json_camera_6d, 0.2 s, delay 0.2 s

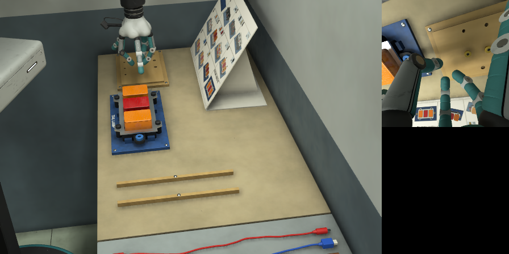R -171 -216 1756, 3 86 51, 88 -26 39, 25, tips 0 -20 146, 112 -37 130, 12 17 146, -12 16 147, -112 -37 129. Base. Camera 901, -3 -82 -57
{"arm": {"position": [-0.171, -0.216, 1.756], "rotation": [-0.471, -0.439, 0.765, 0.882, -0.262, 0.392], "gripper": 0.025, "thumb": [0.000, -0.020, 0.146], "index": [0.112, -0.037, 0.130], "middle": [0.012, 0.017, 0.146], "ring": [-0.012, 0.016, 0.147], "little": [-0.112, -0.037, 0.129]}, "base": [0.000, 0.000, 0.000]}

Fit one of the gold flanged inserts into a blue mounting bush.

{"arm": {"position": [-0.173, -0.214, 1.818], "rotation": [-0.531, -0.396, 0.749, 0.846, -0.299, 0.441], "gripper": 0.025, "thumb": [0.000, -0.021, 0.146], "index": [0.113, -0.037, 0.128], "middle": [0.012, 0.017, 0.146], "ring": [-0.012, 0.017, 0.146], "little": [-0.112, -0.037, 0.130]}, "base": [0.000, 0.000, 0.000]}
